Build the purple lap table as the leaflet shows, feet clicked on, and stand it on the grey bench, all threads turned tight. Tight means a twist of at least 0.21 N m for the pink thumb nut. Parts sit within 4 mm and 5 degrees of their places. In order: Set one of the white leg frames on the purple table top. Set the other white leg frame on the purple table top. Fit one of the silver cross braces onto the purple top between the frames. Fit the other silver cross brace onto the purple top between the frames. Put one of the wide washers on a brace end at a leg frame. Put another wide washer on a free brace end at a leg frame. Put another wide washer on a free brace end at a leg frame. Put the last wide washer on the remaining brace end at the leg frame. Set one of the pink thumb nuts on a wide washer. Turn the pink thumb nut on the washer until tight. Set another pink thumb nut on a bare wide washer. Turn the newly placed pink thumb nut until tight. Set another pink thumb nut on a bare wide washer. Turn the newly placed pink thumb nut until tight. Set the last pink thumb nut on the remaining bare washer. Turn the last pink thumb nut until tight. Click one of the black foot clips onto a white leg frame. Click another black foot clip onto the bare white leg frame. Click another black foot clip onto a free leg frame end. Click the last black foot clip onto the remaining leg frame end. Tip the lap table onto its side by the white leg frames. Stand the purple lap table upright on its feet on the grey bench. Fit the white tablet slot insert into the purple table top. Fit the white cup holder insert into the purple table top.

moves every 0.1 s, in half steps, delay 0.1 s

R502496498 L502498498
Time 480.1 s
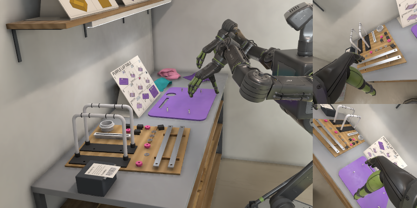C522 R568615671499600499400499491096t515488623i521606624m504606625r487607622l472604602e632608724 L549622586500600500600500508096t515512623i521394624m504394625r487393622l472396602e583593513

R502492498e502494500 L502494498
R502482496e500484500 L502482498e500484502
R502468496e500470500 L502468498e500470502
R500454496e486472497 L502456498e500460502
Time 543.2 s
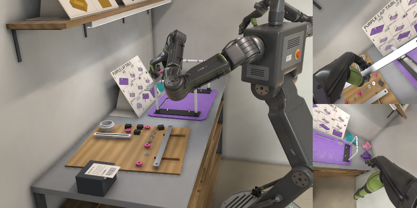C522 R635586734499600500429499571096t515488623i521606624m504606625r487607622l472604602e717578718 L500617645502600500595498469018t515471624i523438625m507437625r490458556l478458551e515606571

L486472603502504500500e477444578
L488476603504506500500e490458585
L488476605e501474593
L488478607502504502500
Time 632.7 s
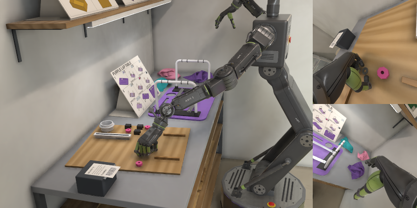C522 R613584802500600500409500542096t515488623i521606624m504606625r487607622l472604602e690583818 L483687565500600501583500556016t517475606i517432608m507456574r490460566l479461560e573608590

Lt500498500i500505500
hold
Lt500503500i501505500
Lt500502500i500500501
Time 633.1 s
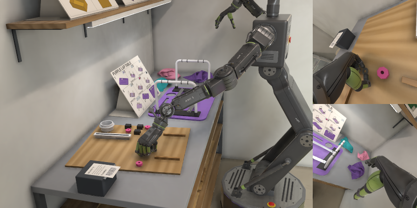C522 R613584802500600500409500542096t515488623i521606624m504606625r487607622l472604602e690583818 L483687565500600501583499556010t517472606i518437607m507456574r490460566l479461560e573608590

Lt500499499i500501499m500500499l500500499
L502498500t500495499i500502499m500500497r500500497l501500497
Li500503499
Lm500500497r500500497
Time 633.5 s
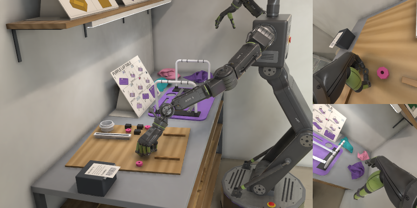C522 R613584802500600500409500542096t515488623i521606624m504606625r487607622l472604602e690583818 L483687565500600501583499556010t517472606i518438607m507456572r490460564l479461558e573608590

Li501505499m500500497r500500497l501500497
Lt500497499m500500497
Lm500500497r500500497
Lm500500497l500499498
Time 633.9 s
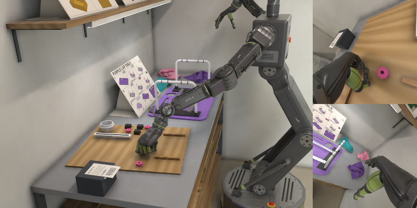C522 R613584802500600500409500542096t515488623i521606624m504606625r487607622l472604602e690583818 L483687565500600501583500556009t518470607i518438608m507456569r491460561l480461555e573608590

L502494500m500500497r499499498
L502488500
L502478500
L504464502i501505497m500500499r500499499l500499499
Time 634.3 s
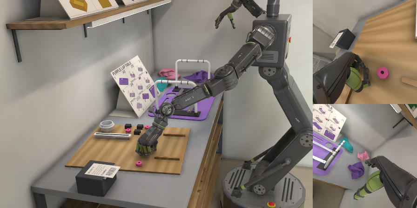C522 R613584802500600500409500542096t515488623i521606624m504606625r487607622l472604602e690583818 L483686565500600501583499556008t518470607i518438608m507456566r490459559l479460553e574607589

L506450517500504500500
L511440535500508500500
L517436558500512502500
L521436574500516502500
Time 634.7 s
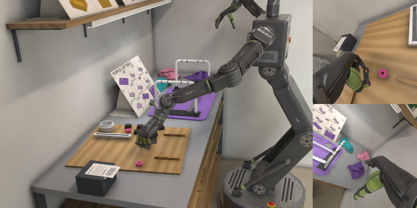C522 R613584802500600500409500542096t515488623i521606624m504606625r487607622l472604602e690583818 L484675571499600501585500552008t518470607i518438608m507456565r490459558l479459552e579598580

L524438585500520500500
L526440591502520500500
L526442593502520500500
L526442591500520500500
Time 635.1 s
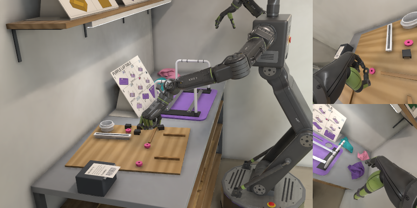C522 R613584802500600500409500542096t515488623i521606624m504606625r487607622l472604602e690583818 L489661589498600501592502540008t518470607i518438608m507456565r490459558l479459552e583589575

L526444591500520500500
L526446593502522500500
L526446593502522500500
L526448593500520502500
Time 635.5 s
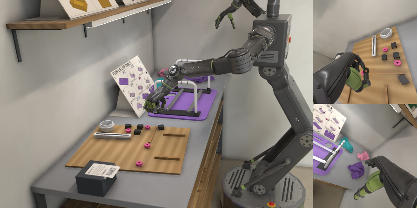C522 R613584802500600500409500542096t515488623i521606624m504606625r487607622l472604602e690583818 L495649610498600501597502524008t518470607i518438608m507456565r490459558l479459552e584586574

L526450593500520502500
L526452593500522500500
L527454595502522500500
L527458597502522500500e472522525
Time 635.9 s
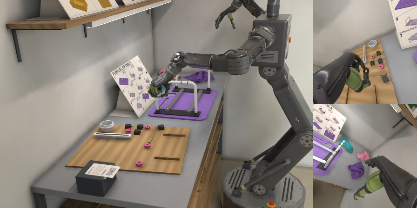C522 R613584802500600500409500542096t515488623i521606624m504606625r487607622l472604602e690583818 L500639630496600501600503508008t518470607i518438608m507456565r490459558l479459552e580590577

L527460597500522500500
L527464599500522502500
L527472599500522502500
L529478599502522500500
